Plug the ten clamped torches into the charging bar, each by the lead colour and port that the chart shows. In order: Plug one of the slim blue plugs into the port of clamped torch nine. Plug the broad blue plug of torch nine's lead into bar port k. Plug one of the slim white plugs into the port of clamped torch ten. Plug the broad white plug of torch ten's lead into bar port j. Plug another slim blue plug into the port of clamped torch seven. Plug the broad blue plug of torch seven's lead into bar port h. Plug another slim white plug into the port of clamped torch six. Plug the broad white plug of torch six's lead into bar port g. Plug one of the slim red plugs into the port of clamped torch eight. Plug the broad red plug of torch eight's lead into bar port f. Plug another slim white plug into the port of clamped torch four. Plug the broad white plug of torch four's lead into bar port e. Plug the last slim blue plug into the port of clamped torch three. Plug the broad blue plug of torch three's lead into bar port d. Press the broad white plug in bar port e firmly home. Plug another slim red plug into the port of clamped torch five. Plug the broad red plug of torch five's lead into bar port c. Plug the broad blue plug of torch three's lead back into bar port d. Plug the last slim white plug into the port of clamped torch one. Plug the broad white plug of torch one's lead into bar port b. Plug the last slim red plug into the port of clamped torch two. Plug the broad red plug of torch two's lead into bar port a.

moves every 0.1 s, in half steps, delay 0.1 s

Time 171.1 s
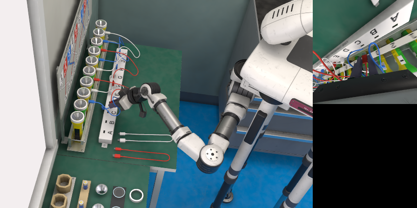C548 R490848562434571527456493410017e586818478

R492524504513496503500
hold
R500502500
hold
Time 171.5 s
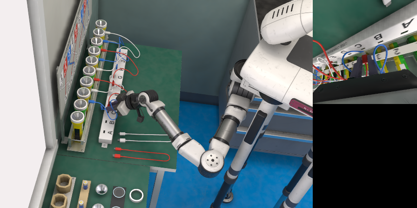C548 R488852562432567531458500409017e589827478

hold
hold
hold
hold
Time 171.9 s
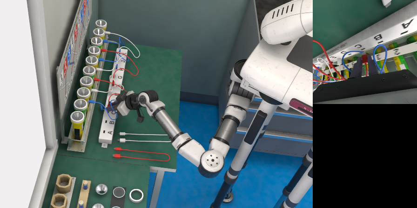C548 R488853562432567531458500409017e589827478

R499508502502492501500
R499514502502488501500
R499516502502492501500
R500514500500496500500
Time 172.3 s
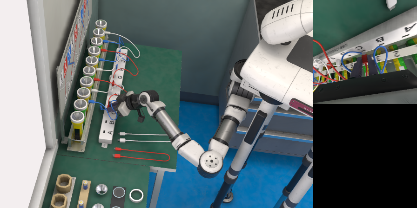C548 R488855562430566528463501407017e589831480

R500514500
R499514502
R499516502
R497520500
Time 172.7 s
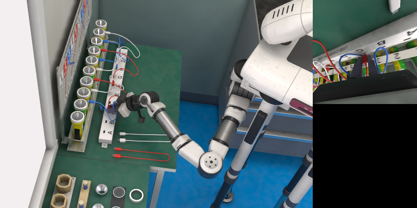C548 R488856562430565527464500407017e590832480

R497522500
R498522499
R498520499
R500514500
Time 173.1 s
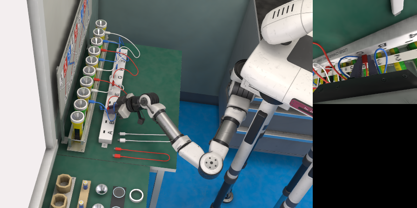C548 R488858563429565528464501407016e590833480

R500506500
R501498498
R501496498
hold
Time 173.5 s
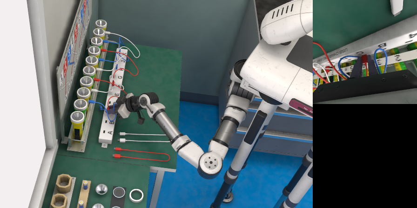C548 R488858562430566527464501407016e590833480

hold
R501496498500500500513
hold
hold
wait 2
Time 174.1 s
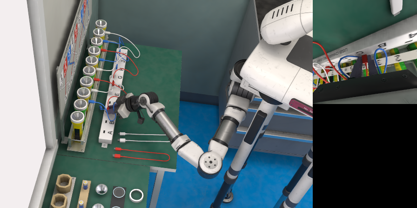C548 R488857562430566527464501407023e589832480

hold
R507494498
R521482493
R531472489
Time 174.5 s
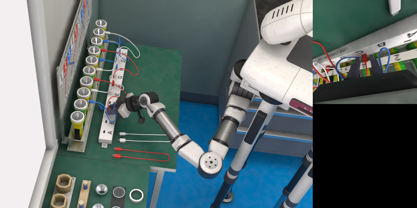C548 R489857562430566527464501407029e590832480

R537468486
R538466484
R540466485e530472481
R537468486e529472482
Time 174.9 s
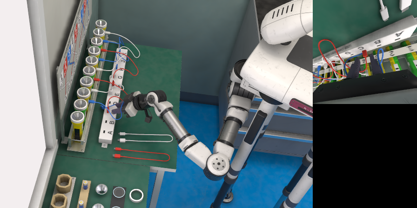C548 R497849559430566527464501407029e598827475

R530472488e526482487
R522480492
hold
hold
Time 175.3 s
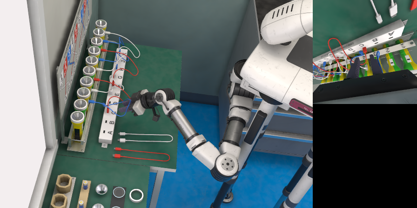C548 R503844556430566527464501407029e602824473

hold
R500500500
hold
hold
